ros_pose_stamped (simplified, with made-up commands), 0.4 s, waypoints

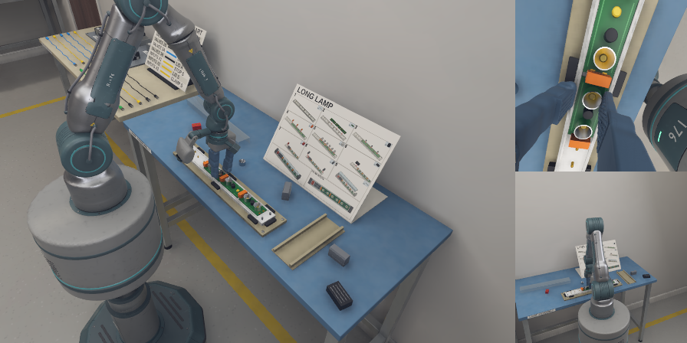R 384 -91 43, -12 1 -99, -99 6 12, 35. Base. Camera -176 -889 853, 53 56 -64, 73 -68 1
pose: {position: {x: 0.3840, y: -0.0912, z: 0.0431}, orientation: {x: 0.683, y: -0.728, z: -0.043, w: 0.040}}
gripper: {position: 0.0347}
base: {forward: 0.0000, left: 0.0000, turn_left: 0.000}

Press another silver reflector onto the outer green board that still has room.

pose: {position: {x: 0.3820, y: -0.0903, z: 0.0563}, orientation: {x: 0.683, y: -0.728, z: -0.043, w: 0.039}}
base: {forward: 0.0000, left: 0.0002, turn_left: 0.000}
